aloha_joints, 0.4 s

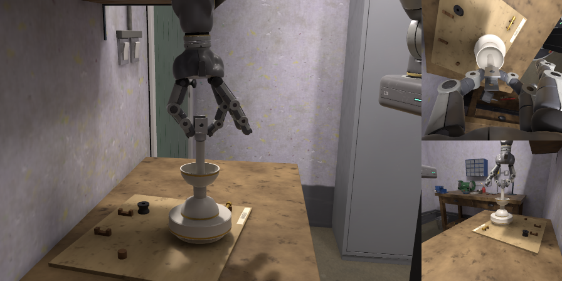R joints -19 42 -27 89 3 67 151, 660 -1 275, -4 1 -100, -100 7 4, 22, tips 0 -24 175, 30 99 175, 0 21 177, -30 101 174. Torso joints 917. Camera 856 937 482, -22 -94 -24, -97 23 1
[-0.327, 0.730, -0.476, 1.546, 0.057, 1.170, 2.630, 0.15, 0.000, -0.024, 0.175, 0.030, 0.099, 0.175, 0.000, 0.021, 0.177, -0.030, 0.101, 0.174, 0.917]

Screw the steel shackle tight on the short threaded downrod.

[-0.320, 0.726, -0.466, 1.545, 0.045, 1.171, 2.589, 0.18, 0.000, -0.028, 0.175, 0.030, 0.099, 0.175, 0.000, 0.024, 0.178, -0.030, 0.101, 0.174, 0.917]
